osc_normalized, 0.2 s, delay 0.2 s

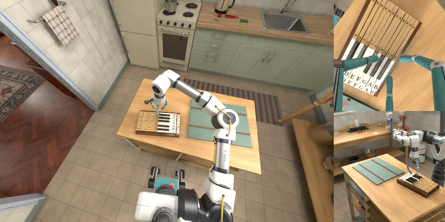R 589 112 155, 3 12 -99, 100 3 4, 54, tips 0 -35 200, 28 16 200, -28 17 200. Base. Camera 187 2 908, 47 5 -88, 10 -99 0

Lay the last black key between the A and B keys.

[-0.065, 0.073, 0.092, 0.000, 0.000, 0.000, -0.22, 0.000, -0.071, -0.001, 0.058, 0.037, 0.000, -0.060, 0.030, 0.000, 0.000, 0.000, 0.000]
